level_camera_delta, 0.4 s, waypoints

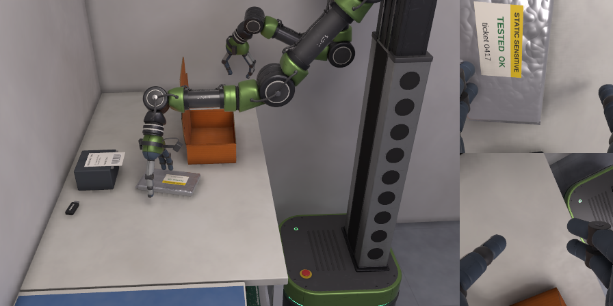R 25 751 1757, 6 99 13, 95 -2 -32, 60, tips 0 -39 145, 12 38 146, -12 38 146. L -227 842 1180, 5 100 0, -24 1 -97, 123, tips 0 73 146, 12 -68 149, -12 -67 149. Base. Camera 892, -1 54 84, 100 2 0

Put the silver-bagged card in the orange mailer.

R500500501500500500501t500500500i500501500m500500500 L502514539496499490503t500499499i500496498m500496498 B500500500
